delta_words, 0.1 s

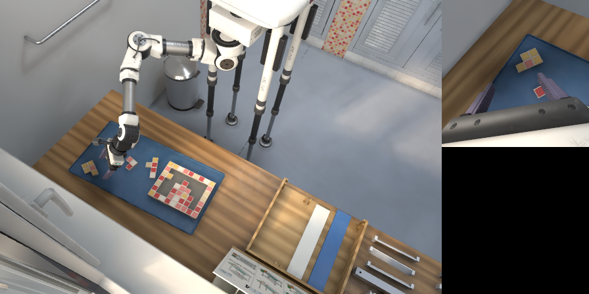R -416 1194 616, -56 80 -20, -33 1 95, 90. Base. Camera 1263, 4 85 52, 100 -5 0

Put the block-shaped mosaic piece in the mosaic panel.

R left 52 down 9 away 15 ccw 8 tipleft 1
